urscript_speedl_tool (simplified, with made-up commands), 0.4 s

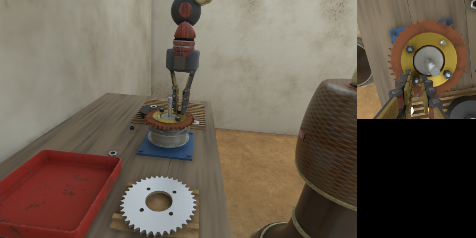R 19 229 624, 0 100 0, -97 0 24, 13. Camera 356, 2 40 92, 100 -6 0

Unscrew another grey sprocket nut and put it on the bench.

speedl(in_tool([-0.001, 0.000, -0.002, -0.01, 0.01, -1.92]), a=5)
rq_move(237)
